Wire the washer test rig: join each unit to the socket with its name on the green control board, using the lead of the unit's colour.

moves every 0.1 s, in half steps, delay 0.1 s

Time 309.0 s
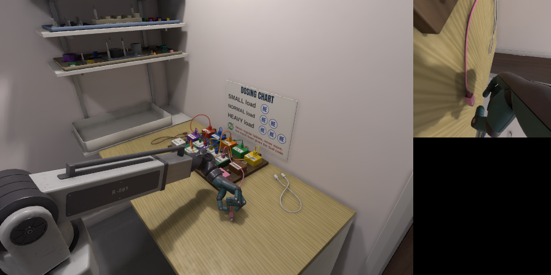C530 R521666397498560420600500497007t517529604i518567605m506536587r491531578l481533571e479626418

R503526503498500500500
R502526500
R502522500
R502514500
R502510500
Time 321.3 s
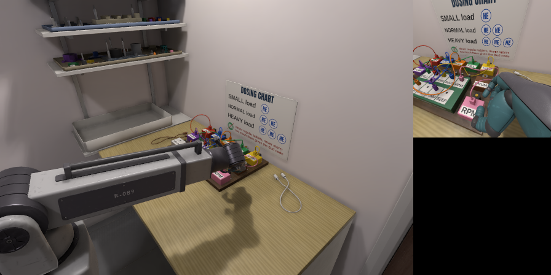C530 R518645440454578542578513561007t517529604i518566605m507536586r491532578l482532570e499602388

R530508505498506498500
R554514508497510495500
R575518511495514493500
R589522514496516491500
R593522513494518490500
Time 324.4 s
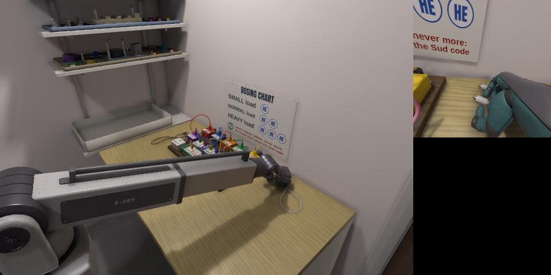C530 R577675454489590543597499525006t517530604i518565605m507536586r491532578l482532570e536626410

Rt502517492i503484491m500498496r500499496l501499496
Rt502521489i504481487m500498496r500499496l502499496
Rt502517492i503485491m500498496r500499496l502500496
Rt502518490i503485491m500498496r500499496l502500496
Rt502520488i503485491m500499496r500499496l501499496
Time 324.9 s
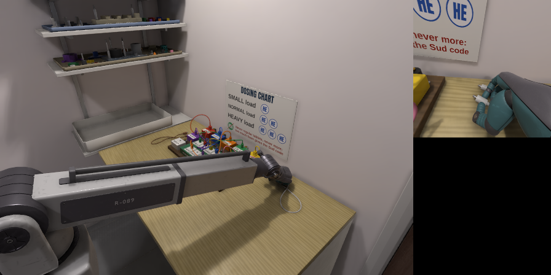C530 R578675454489590543597500525000t518536603i520558601m507533582r492530574l483531565e536627411

R502502500t502521487i503484490m500499496r500499496l501499496
R502496500t502521486i503483489m500499496r500499496l500499496
R502488500m500499496r500499496
R500478500t503520486i504484489m500499496r500499496l500500497
R500468500t502515490i502488493m500499496r500499496
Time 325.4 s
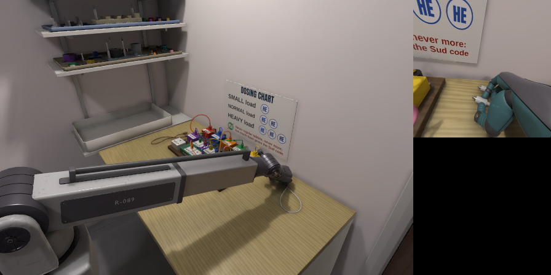C530 R578674455489590543597500525000t517537605i520558602m507532575r492529569l483530559e537626411

R502462500t502511493i501492496m500499496r500500496l500500498
R502466500t502510493m500500497r500500496l500501498
R500478500m500501498l500501499
R500488500
hold
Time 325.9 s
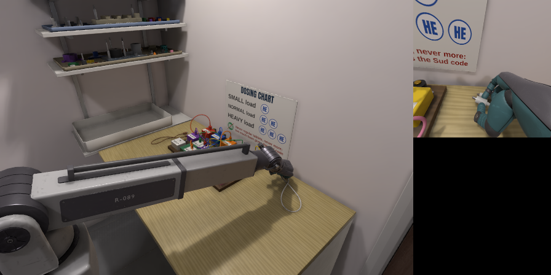C530 R578666455489590543597500525000t517536605i519558603m507531571r492528564l483531556e536619411

R502498500
hold
hold
hold
R495492495496500499500
R490480490493498496500
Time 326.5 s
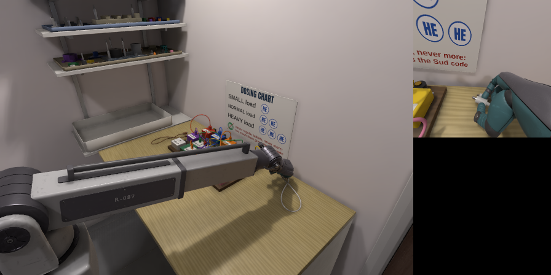C530 R578666455489590543597500525000t517536605i519558603m507532570r492528564l483531556e536618411

R478460481487496493500
R467444472480496489500
R461430466474494488500
R459426464472494487500t501513492i502489494m500501499r500501499l501500501
R459422462470494487500t502515490i503488492
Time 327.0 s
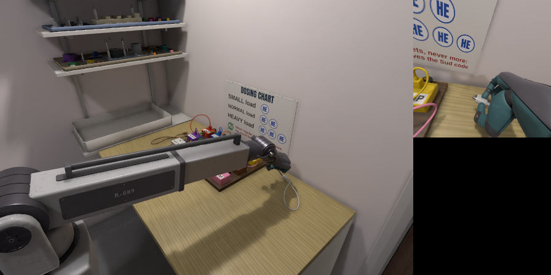C530 R572655448495595530596497528000t517536605i519558603m507532570r492528564l483531556e528606409

R458422460471494485500t503517489i503486491
R458424462471492485500t504519487i502484489
R458424462470492487500t504521486i504483488
R458424462470494487500t504522485i504483487
R458424462470494487500t504522484i504483487
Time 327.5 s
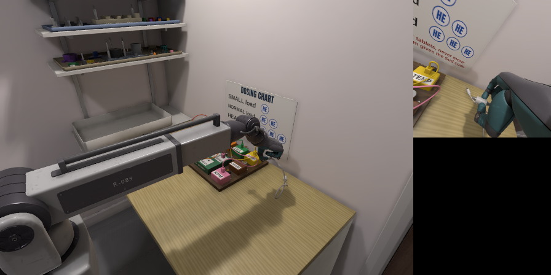C530 R561635437506600504593493535000t516536605i519557602m507533570r492529564l483531556e513587408

R458424462470494487500
R458424462470492487500
R458426462471492485500
R458426462471494485500
R458426462470494487500
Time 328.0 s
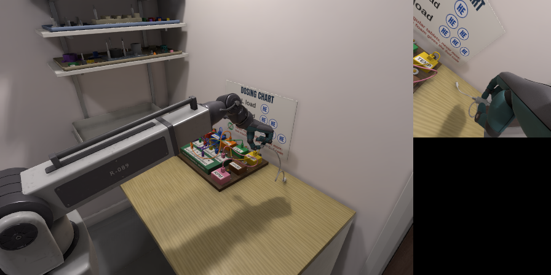C530 R549615426519596480590491542000t516537605i519557602m507533570r492529564l483531556e497572406

R458426462470494487500
R458426462470494487500
R458426462470494487500
R459426462470494487500
R459428462471494485500
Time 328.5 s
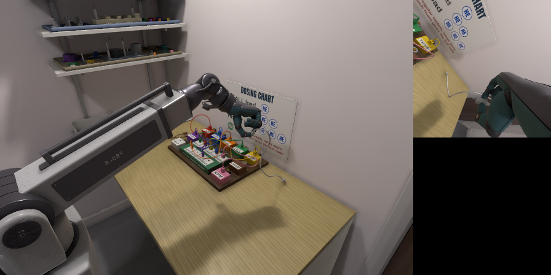C530 R538595415532585457587492549000t516537605i519557602m507533570r492529564l483531556e482559404

R461430462472494487500
R463436465474494488500
R473452473479496491500
R483472484485498494500
R495486493
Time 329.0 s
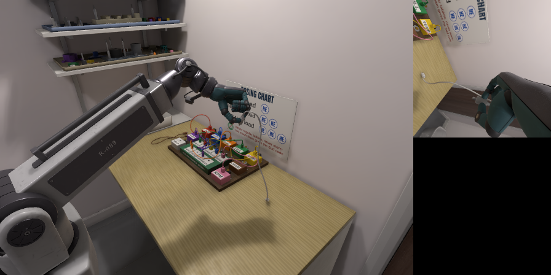C530 R528578406543569442583494555000t516537605i519557602m507533570r492529564l483531556e469551400

R501494496496500499500
hold
hold
hold
hold
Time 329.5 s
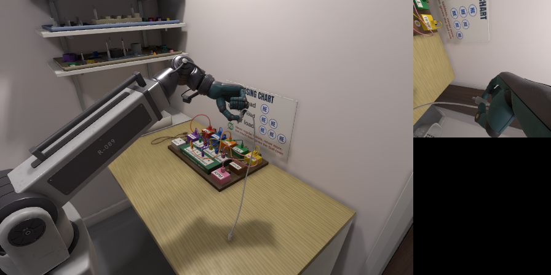C530 R527575404544566440583495556000t516537605i519557602m507533570r492529564l483531556e468550400

hold
hold
hold
hold
hold
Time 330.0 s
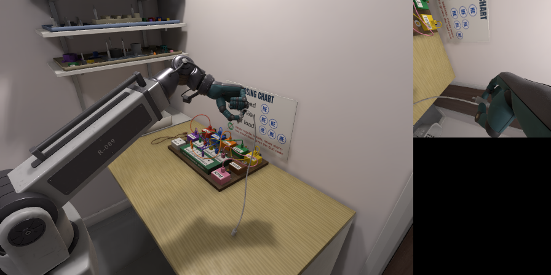C530 R527575404544566440583496556000t516537605i519557602m507533570r492529564l483531556e468550400

hold
hold
hold
hold
hold
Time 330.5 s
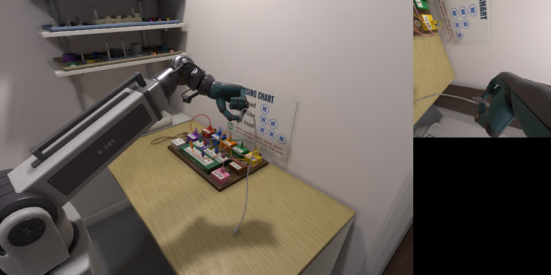C530 R527575404544566440583496556000t516537605i519557602m507533570r492529564l483531556e468550400

hold
hold
hold
hold
R498510510
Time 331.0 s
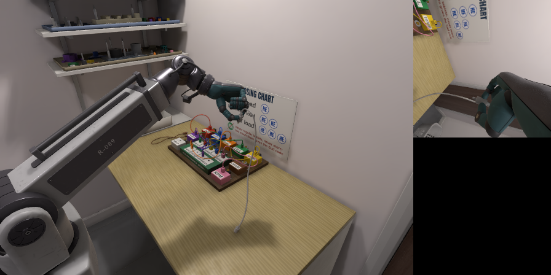C530 R527575404544566440583496556000t516537605i519557602m507533570r492529564l483531556e468550400

R495520521t507529475i506477479m500500501l500500501
R490536537t508531472i507475476
R484550550500498502500t507532470i507474474
R480560561t506530473i506476477m500500499
R477564564500498502500t506532470i507474474m500500499
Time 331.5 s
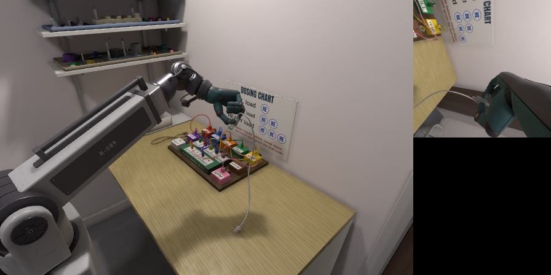C530 R525582411544566440583496556000t517537605i519557602m507533570r492529564l483531556e466556406

R477566566500498502500
R477566564500498502500t508532470
R479564565500498502500
R479566565500498502500
R479566565500498502500
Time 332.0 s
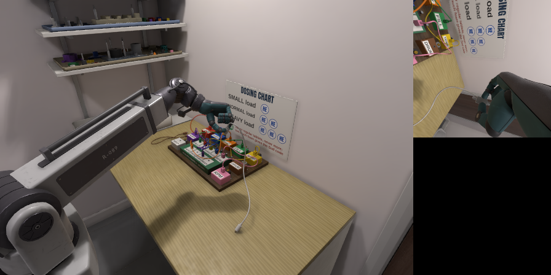C530 R518599429545566439582497557000t516538605i519557602m507533570r492529564l483531556e462569421

R477566564500498502500
R477566566499498504500
R477566564
R479566565500496502500
R479564565
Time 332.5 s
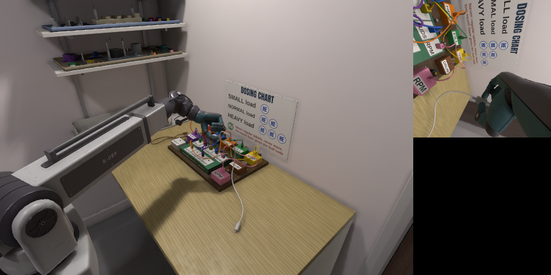C530 R512617446544566439581499558000t516538605i519557602m507533570r492529564l483531556e458583436

R477564566500498502500
R477564563
R479568563500498502500
R480568559
R485570546500498502500
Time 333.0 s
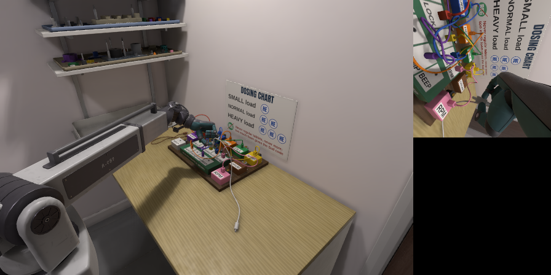C530 R506634463545565439580501560000t516538605i519557602m507533570r492529564l483531556e454597452

R491570531
R496562516502498502500
R499550504
R500534498t507530472i507475475r500500498
R502520498t506528476i506477479m500499499l500500499
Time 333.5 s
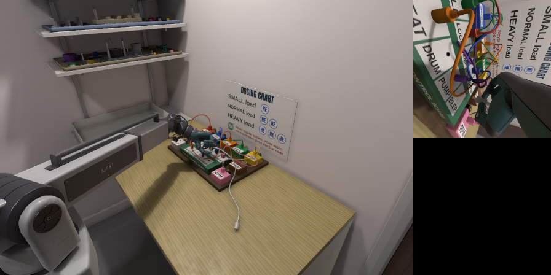C530 R504651471545565439580501561000t516538605i519557602m507533570r492529564l483531556e452611460

R502508500t505524480i505480484m500499498r500499497l500500498
Rt504521484i504483488
Rt503518487i503486491
Rm500500501l501500501
hold
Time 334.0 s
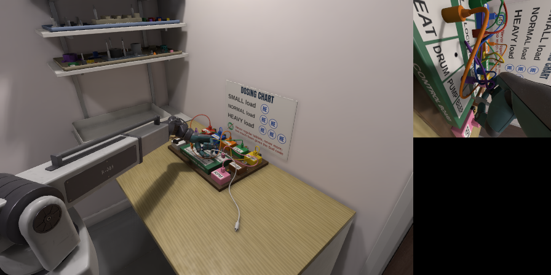C530 R504653471545566440579501561000t517537605i519557603m507532568r492528562l483531554e452613459

Rm500501501r499501500l501500502
hold
hold
R502504500
R500508500500500498500
R500512500503502497500
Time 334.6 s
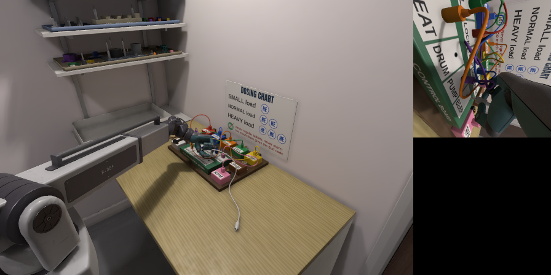C530 R504654471545566440579501561000t516537605i519557603m507532569r492529563l483531556e452613459

R500512498503502497500
R500512498
R502512500
R502512500
R500512500t504521485i504483488m500500501r500500499
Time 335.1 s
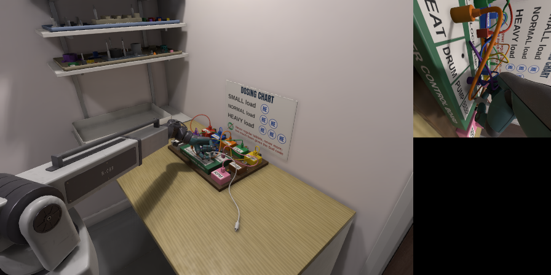C530 R503657471546565440580499560000t516537605i519557603m507532569r492529563l483531556e451617459

R498510502t505524481i505480485
R497508503t506527478i506478482
R499508504t506529475i506476479
Rt508531471i507474475
Rt508532469i507474473l500500501
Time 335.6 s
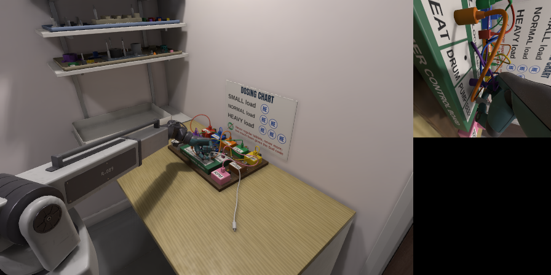C530 R503658471546566440580498560000t515537605i519557603m507532570r492529563l483531556e451617460

hold
hold
hold
hold
hold
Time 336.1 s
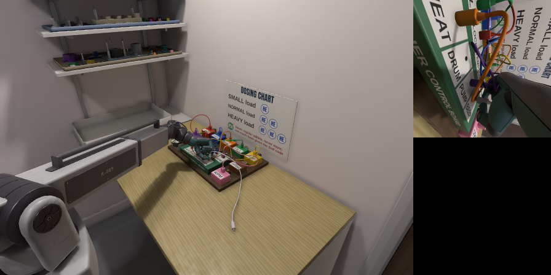C530 R503658472546566440580498560000t513539604i519559602m507532570r492529563l483531556e451618460

hold
hold
hold
hold
hold
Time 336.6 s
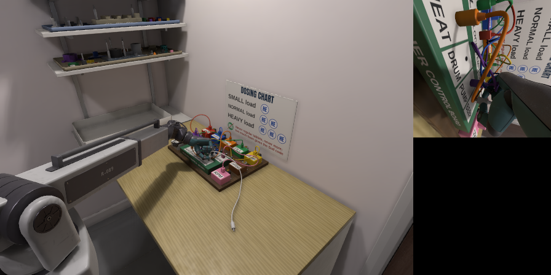C530 R503658472546566440580498560000t513539604i519559602m507532570r492529563l483531556e451618460

hold
hold
hold
R498504502
R495506503
R495508505
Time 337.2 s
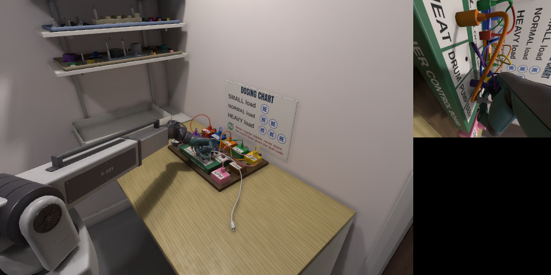C530 R502658472546566440580498560000t513539604i519559602m507532570r492529563l483531556e451618460

R497512503
R497518503
R498520502
R498520502
R500518500t513529472l501500501
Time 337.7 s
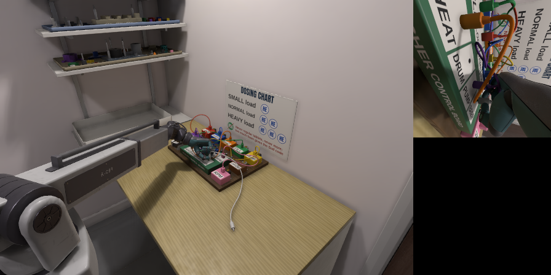C530 R502659472546566440580498560000t510540603i519560602m507532570r492529563l483531556e450619461

R500514500
R500510500
R500508500
R500504500
hold
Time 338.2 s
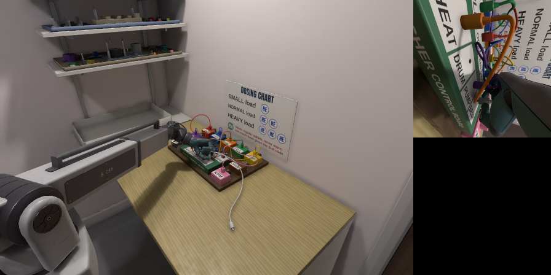C530 R502659472546566440580498560000t509541603i519560602m507532570r492529563l483531556e450619461

R500504500
hold
R500504500
hold
hold
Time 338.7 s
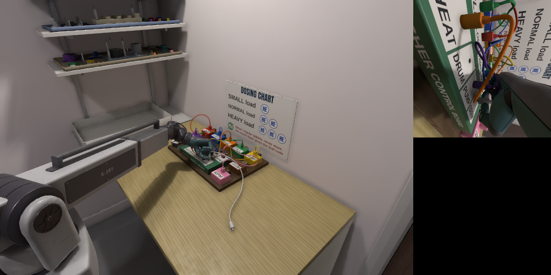C530 R502659472546566440580498560000t510541604i519560602m507532570r492529563l483531556e450619461

hold
hold
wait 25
R496506499
R494506499
R492510498
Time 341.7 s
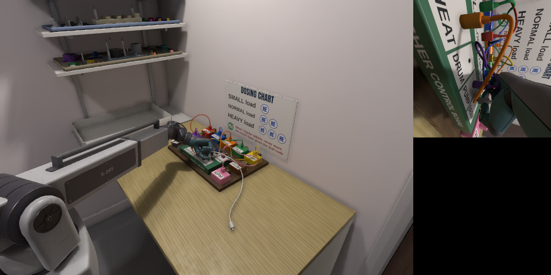C530 R502659472546566440580498560000t510541604i519560602m507532570r492529563l483531556e450619461

R492514500
R494518501
R494524499
R494526499
R496528499
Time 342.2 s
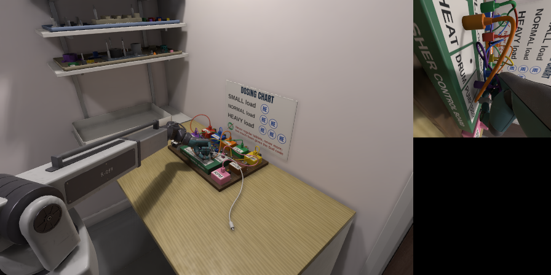C530 R501659472546566440580498559000t509542603i519561602m507532570r492529563l483531556e449619461

hold
R498522500498498502500
R498516500
R498512500
hold
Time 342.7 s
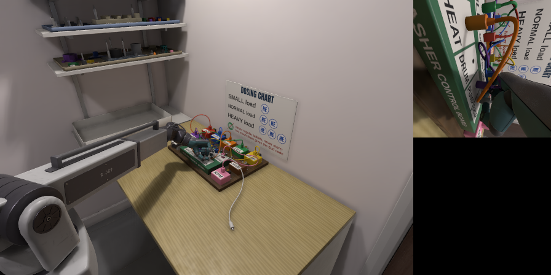C530 R501660472546566441580497559000t509542603i519561602m507532570r492529563l483531556e449620461

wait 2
R498510500t513524477i507472477m500500501r499500501l500500502
R500508500t510512489i504482490m500501507r500500504
R500506500t507496499i500497500m499503513r499501508l500500508
R500504498500500500500t507489501i499504502m499502509l500500509
R502500498t505489502i499506503r499501507
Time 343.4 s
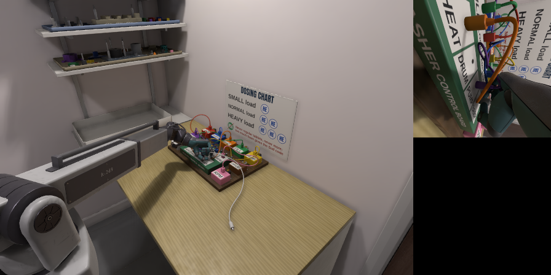C530 R501660472546566441580498560000t514539603i519561603m507534579r492529569l482531560e449620461

R509496498t503490502i499506502m500501503r500501506
R511492498t501497500i499505502m500501503r500502507l500501502
R512492501m500501503r500503507l500501502
R508494500m500501503r499504507l500502505
R506498499m500501503r499503505
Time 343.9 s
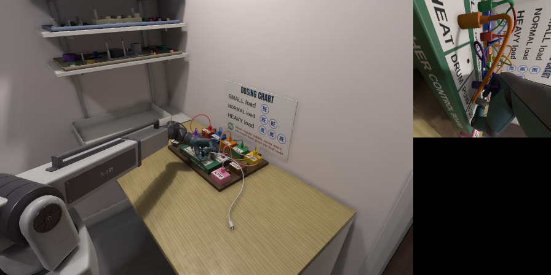C530 R503659472546566441580497560007t518530604i517568606m506535584r491531578l482531566e450618461

Ri500499500
Rt500503500i501496499m500501502r500499498
Rt500504500i501494498
Rr501498497
Ri501495499
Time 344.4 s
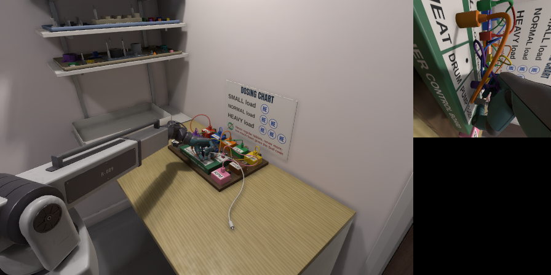C530 R503658472546566441580497560003t518532604i518564605m507536586r491532580l482533570e451618461

Rt500497500i501496499
Ri501496499r500500499
Ri500496499
Ri500496499
Rt500501500i499500500
Rt501510497i502493496m500500499r500499498l500499499
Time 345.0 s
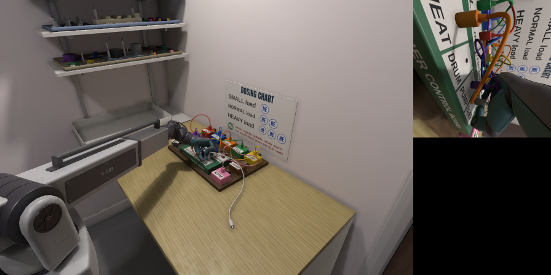C530 R503658472546566441580497560002t518530604i519557604m507536586r491532578l482533570e451618461

Rt502521489i504483487m500499496r500499496l501499497
Rt504530480i507475476m500498496l501499496
Rt505533475i507474472m500498496r500499496l502499496
Rt505533473m500498496r500499496l502500496
Rm500499496r500499496l501500496
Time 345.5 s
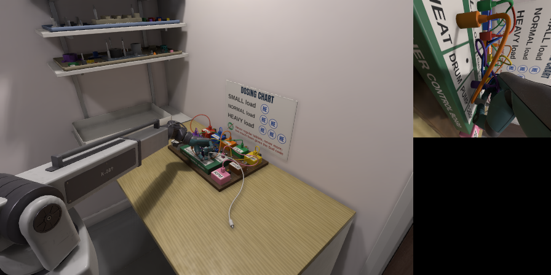C530 R502658472546566441580498560000t518534605i520555602m507534581r492530574l483531566e451618461

Rt505532471i507474472m500499496r500499496l501499496
Rm500499496r500499496l501499496
Ri508473471m500499496r500499496l501500496
R506502501m500499496r500499496l500500497
R506504501m500499496r500499496l500500498
R505508503m500500496r500500496l500500498
R507514504
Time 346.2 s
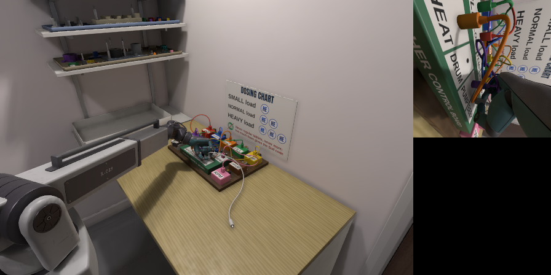C530 R502658472546566441580498560000t517536605i519556603m507532574r492528568l483531558e450618461

R508520502
R506520501m500500498r500500497
hold
R508514500
R508508500
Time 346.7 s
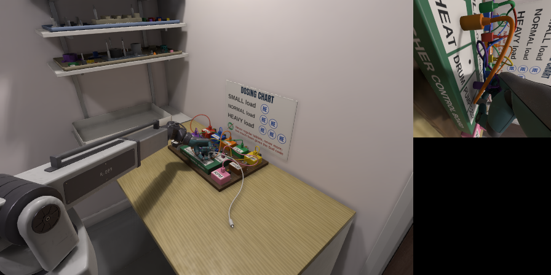C530 R502659473546566441580497560000t514536604i519557602m507532570r492528565l483531556e450619461

R508506500
hold
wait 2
Rt508528475i507474476m500500502r500501500l500500502
Rt505518488i503485490m500502505r500500503l501499505
Rt503501497i499502500m500502509r499502509l500500508
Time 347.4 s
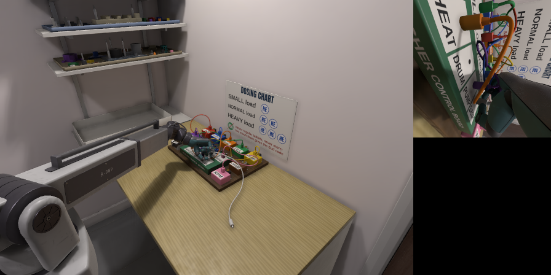C530 R502659473546566441580498560000t515536605i519557602m507532570r492529565l483531557e450619461

Rt502493500i498509502m500502510r499501508l499501509
Rt502491501i498511503l499501507
Rt502491501i498511503r500501504
Rt502495500i499507502m499501503r500501504
Rt501500499i499504501m499501503r500502505l500501502
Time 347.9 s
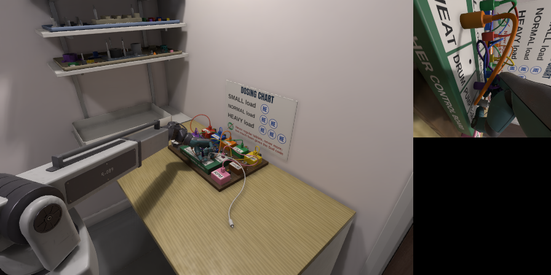C530 R503660473546566441580497560009t517527605i517568605m507535581r492530574l482531566e451619461

R502500502t500502499r499502505l500501502
R499498506m500502504r499502505l500501504
R493492511i500499500
R486482515t500501500m500501503
R475472519i500498500r501500500
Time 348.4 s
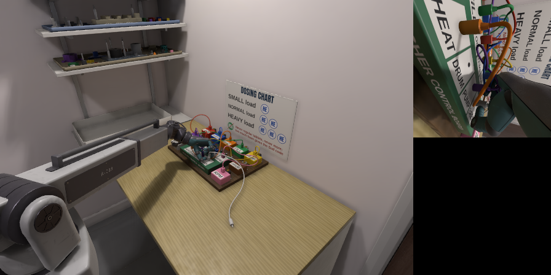C530 R501658474546566441580497560010t518528604i517570606m506537585r491532580l482532570e450619462

R465460517i500498499r501499498
R460448511i500498499
R462438506i500498499r500499498
R471430502
R484422498
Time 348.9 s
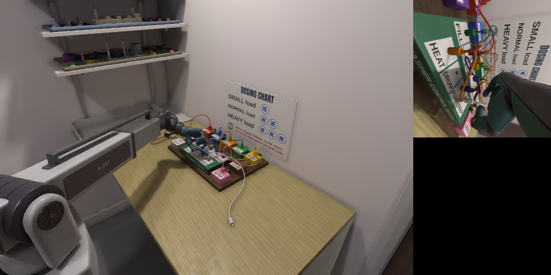C530 R492646478546566441580497560008t518529604i518567605m506536587r492531579l482532570e442609465

R499430487500504500500i500499500
R511450470500506500500r500500499
R522478448500508502500
R531506427498510502500
R536522416498512500500
